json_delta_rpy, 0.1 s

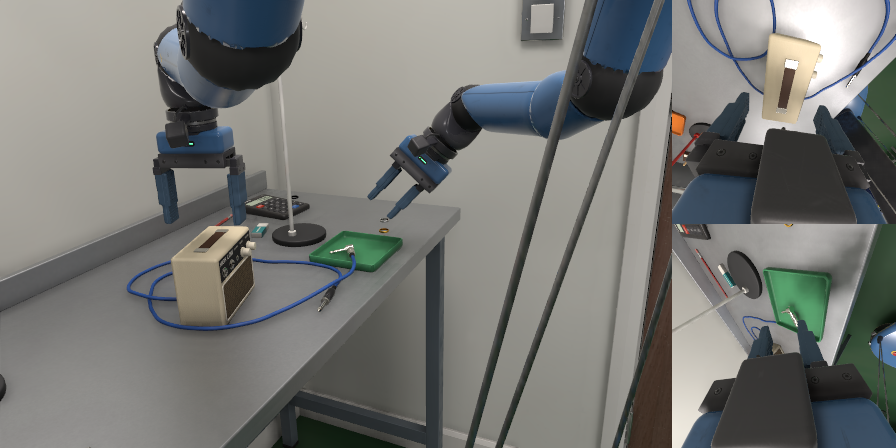R 584 -295 898, 52 43 -74, -69 -30 -66, 38. L 611 43 956, 1 1 -100, -78 -63 -1, 94. Base. Camera -123 407 1206, 73 -60 -33, -65 -76 -5

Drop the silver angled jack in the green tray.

{"right": {"position": {"x": -1.6, "y": -1.3, "z": 9.7}}, "left": {"position": {"x": -0.4, "y": 0.1, "z": 6.7}}}
